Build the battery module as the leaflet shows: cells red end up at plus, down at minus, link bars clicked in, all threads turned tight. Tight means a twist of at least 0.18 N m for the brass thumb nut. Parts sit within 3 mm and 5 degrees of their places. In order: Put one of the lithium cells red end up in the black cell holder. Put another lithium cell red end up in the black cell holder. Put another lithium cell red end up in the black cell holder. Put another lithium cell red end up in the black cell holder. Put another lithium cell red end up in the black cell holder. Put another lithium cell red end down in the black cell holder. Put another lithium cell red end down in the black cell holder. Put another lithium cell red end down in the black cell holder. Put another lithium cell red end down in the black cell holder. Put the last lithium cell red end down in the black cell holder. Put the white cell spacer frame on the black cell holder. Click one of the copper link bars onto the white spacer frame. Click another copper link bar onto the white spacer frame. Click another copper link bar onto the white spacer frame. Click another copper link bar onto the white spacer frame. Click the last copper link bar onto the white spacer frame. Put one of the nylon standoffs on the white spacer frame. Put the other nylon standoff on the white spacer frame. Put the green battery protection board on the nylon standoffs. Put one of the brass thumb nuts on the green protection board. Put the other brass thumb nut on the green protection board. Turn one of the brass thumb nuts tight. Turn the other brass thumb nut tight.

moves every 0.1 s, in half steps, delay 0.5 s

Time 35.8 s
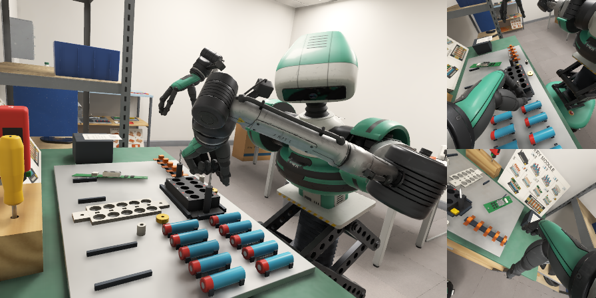C514 R470533494500600500415500447096t515488623i521606624m504606625r487607622l472604602e506531577 L508552389541588525554500416000t515460625i516447626m506456574r490460566l479461559e580532357

L500514500
L500506500
hold
hold
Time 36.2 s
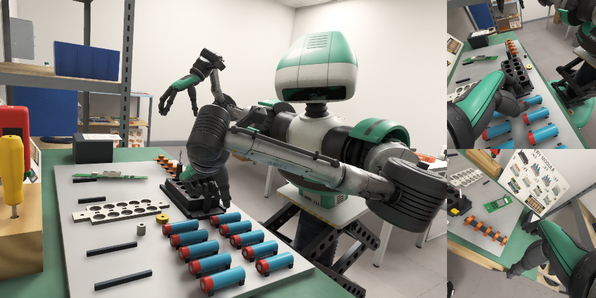C514 R470533494500600500415500447096t515488623i521606624m504606625r487607622l472604602e506531577 L508563389542587526553500415012t515472624i515434626m506456574r490460566l479461559e580537357

L502506501
L502514501e506498499
L502518501
L500518500
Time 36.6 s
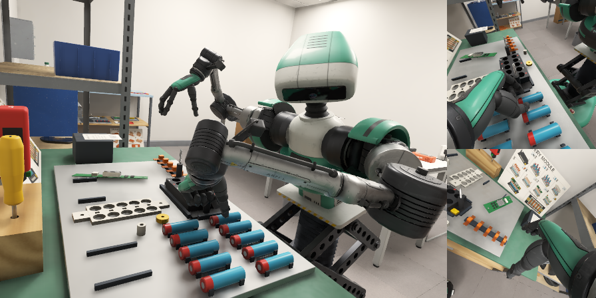C514 R470533494500600500415500447096t515488623i521606624m504606625r487607622l472604602e506531577 L508566389542587526553500415013t515473624i515433626m506456574r490460566l479461559e581538357

L500516500
L500510500
hold
hold
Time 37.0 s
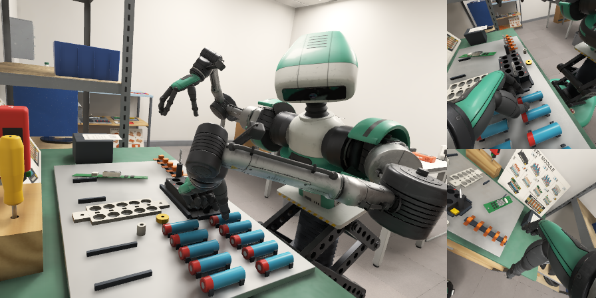C514 R470533494500600500415500447096t515488623i521606624m504606625r487607622l472604602e506531577 L509568389542587526553500415013t515473624i515433626m506456574r490460566l479461559e581538356

hold
Lt500494500i500506500
hold
Lt500494500i500506500
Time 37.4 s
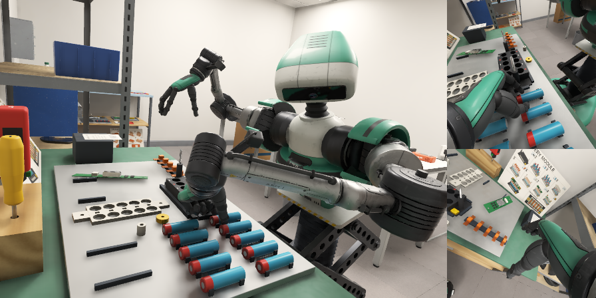C514 R470533494501600500415500447096t515488623i521606624m504606625r487607622l472604602e506531577 L509572389542587526553500415013t515472624i515433626m506456574r490460566l479461559e581539356

Li500501499
Lt501493498i502510497m500500499r500500499
Lt502486495i503517494m500500497r500500497l500500498
Lt502480493i504523492l501500497
Lm500500497r500500497
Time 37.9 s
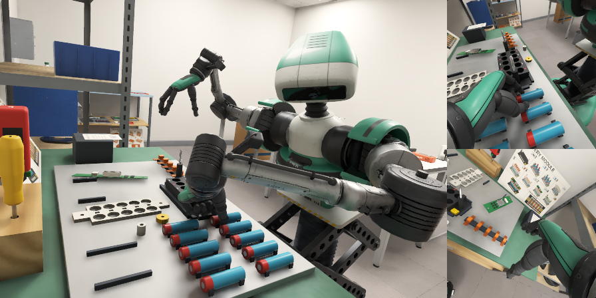C514 R470533494500600500415500447096t515488623i521606624m504606625r487607622l472604602e506531577 L509572389542587526553500415007t515469625i515436626m506456574r490460566l479461559e581539356

L502498500500498498500m500500497r500500497l501499497
L501496498t501481493m500500497
L500482498i502520492m500500497r500500497l500500498
L500460500m500500497r499500497l500500498
L502438500t501489496i501514494m500500497l500500498
